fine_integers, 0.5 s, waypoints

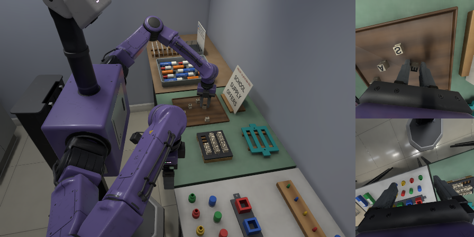R 298 -199 236, 0 0 -100, 0 100 0, 94. L 496 360 30, 0 0 -100, 98 -21 0, 27. Base. Camera 307 -588 819, 3 73 -69, 100 -3 1
29843,-19871,23583,4,-31414,5,9400,49631,36026,2962,-24438,-19732,-18,2708,0,0,0

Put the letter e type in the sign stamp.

29821,-19885,23586,11,-31417,6,9400,49613,35984,4869,-24451,-19736,-36,1121,0,-1,2
